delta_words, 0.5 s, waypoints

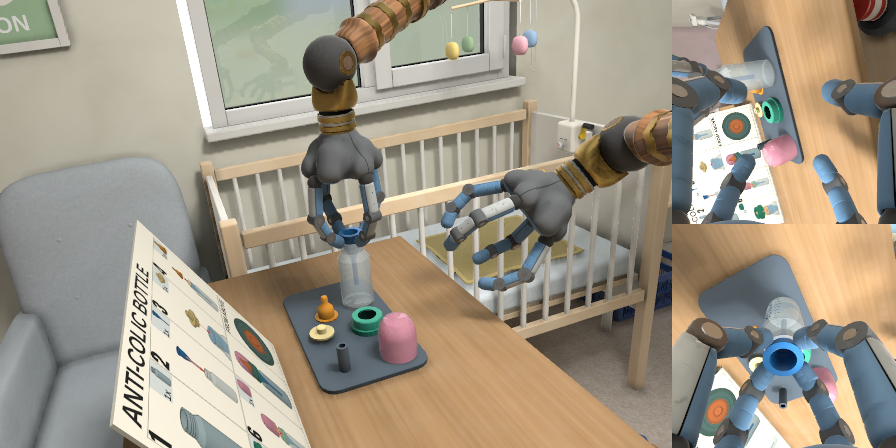R -17 352 813, 0 100 0, 60 0 -80, 35, tips 0 -29 178, 27 -1 179, 0 25 178, -26 0 179. L 177 390 780, -81 57 11, 50 58 65, 104, tips 0 62 179, 61 0 179, 0 -61 179, -62 0 178. Camera 497, -4 38 93, 99 12 0

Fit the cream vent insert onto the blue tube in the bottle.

R left 15 up 24 near 24 tipaway 0 open 21t500491500i512501500m500513501r487500500 L right 0 open 1t500500499i501500500m500499500r500500501
